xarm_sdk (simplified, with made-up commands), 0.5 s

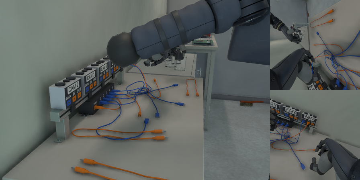R 467 -232 127, -2 31 -95, 98 18 4, 11, tips 17 29 107, 18 65 108, 7 44 74, -10 40 66, -21 39 59. L 474 6 141, 71 11 -70, 3 98 18, 12, tips 18 -28 106, 17 -66 108, 6 -43 74, -10 -40 66, -21 -39 59. Base. Camera -99 980 397, 52 -79 -31, -83 -55 1
right.set_servo_cartesian([466.7, -232.2, 127.0, 177.7, -17.7, 101.3])
right.set_gripper_position(95)
right.move_thumb(17.1, 28.7, 106.9)
right.move_index(17.5, 65.4, 108.1)
right.move_middle(6.5, 43.7, 74.0)
right.move_ring(-9.8, 39.9, 65.8)
right.move_little(-21.4, 38.7, 59.2)
left.set_servo_cartesian([473.9, 6.3, 141.3, 165.2, 44.0, 167.6])
left.set_gripper_position(105)
left.move_thumb(17.7, -28.0, 106.2)
left.move_index(17.3, -66.3, 107.8)
left.move_middle(6.1, -43.5, 74.0)
left.move_ring(-10.2, -39.8, 65.8)
left.move_little(-21.3, -39.3, 59.5)
base.move(0.0, 0.0, 0.0)

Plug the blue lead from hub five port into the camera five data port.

right.set_servo_cartesian([442.2, -220.9, 47.0, 177.0, -19.6, 76.2])
right.set_gripper_position(96)
right.move_thumb(17.2, 28.8, 106.2)
right.move_index(17.5, 65.4, 108.3)
right.move_middle(6.5, 43.7, 74.2)
right.move_ring(-9.8, 39.8, 65.7)
right.move_little(-21.3, 38.8, 58.9)
left.set_servo_cartesian([451.7, -20.4, 151.4, 177.6, 43.4, 165.3])
left.set_gripper_position(108)
left.move_thumb(17.7, -28.1, 106.2)
left.move_index(17.2, -66.1, 107.8)
left.move_ring(-10.2, -40.6, 65.6)
left.move_little(-20.9, -39.4, 59.6)
base.move(0.1, 0.0, 0.0)
